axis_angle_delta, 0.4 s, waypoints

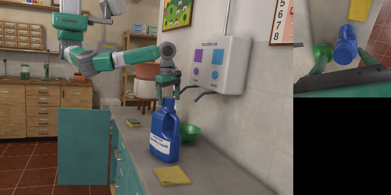R 453 -449 1115, 17 6 -98, -91 -37 -18, 95. Base. Camera 78 -1353 1311, 28 94 -20, 96 -27 8

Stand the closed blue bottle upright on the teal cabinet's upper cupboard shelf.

position: 0.5 0.2 0.1; rotation: -0.16 -0.46 0.87 51.1
base: 0.0 0.0 0.0
